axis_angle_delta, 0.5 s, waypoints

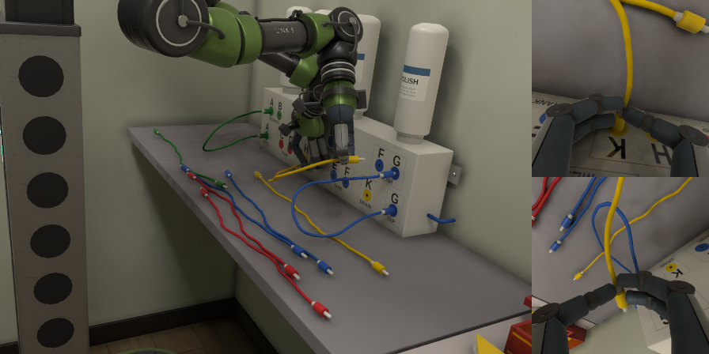R 381 -242 152, 21 -6 -98, 57 82 7, 4, tips 0 -13 128, 12 4 130, -12 12 130. L 485 37 38, 12 1 -99, -11 99 -1, 2, tips 0 11 128, 12 -4 131, -12 -12 131. Base. Camera -187 -974 436, 46 82 -34, 89 -46 9

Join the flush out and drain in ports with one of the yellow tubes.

right position: 0.5 0.6 -0.1; rotation: -0.11 0.13 0.99 2.3; gripper: 0.0; thumb: 0.0 0.4 -0.2; index: 0.0 -0.5 -0.3; middle: 0.0 -0.5 -0.3
left position: -1.8 0.4 2.2; rotation: -0.30 0.06 0.95 2.4; gripper: 2.7; thumb: 0.0 1.2 0.2; index: 0.0 -1.7 0.0; middle: 0.0 -1.0 0.0
